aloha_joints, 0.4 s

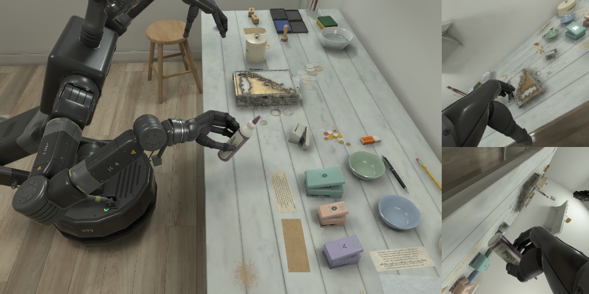R joints -5 83 53 120 84 -38 -77, 602 -413 870, 91 -33 -25, 30 94 -13, 30, tips 15 23 124, 20 69 126, 4 69 125, -13 66 121, -28 65 109. L joints 153 6 -74 81 -93 106 -106, 537 -51 990, 0 0 -100, -100 0 0, 96, tips 15 12 123, 21 -106 124, 4 -106 125, -13 -107 122, -28 -104 102. Torso joints 32. Camera 536 -1036 1503, 4 69 -72, 100 -5 0
[2.673, 0.113, -1.291, 1.411, -1.627, 1.843, -1.850, 1.00, 0.015, 0.012, 0.123, 0.021, -0.106, 0.124, 0.004, -0.106, 0.125, -0.013, -0.107, 0.122, -0.028, -0.104, 0.102, -0.085, 1.446, 0.932, 2.093, 1.469, -0.671, -1.336, 0.32, 0.015, 0.023, 0.124, 0.020, 0.069, 0.126, 0.004, 0.069, 0.125, -0.013, 0.066, 0.121, -0.028, 0.065, 0.109, 0.032]

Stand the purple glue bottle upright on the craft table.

[2.675, 0.113, -1.290, 1.409, -1.627, 1.844, -1.852, 1.00, 0.015, 0.012, 0.123, 0.021, -0.106, 0.124, 0.004, -0.106, 0.125, -0.013, -0.107, 0.122, -0.028, -0.104, 0.102, -0.150, 1.253, 0.813, 2.163, 1.252, -0.274, -1.476, 0.16, 0.015, 0.046, 0.118, 0.021, 0.055, 0.122, 0.004, 0.061, 0.123, -0.012, 0.063, 0.121, -0.027, 0.065, 0.109, 0.031]
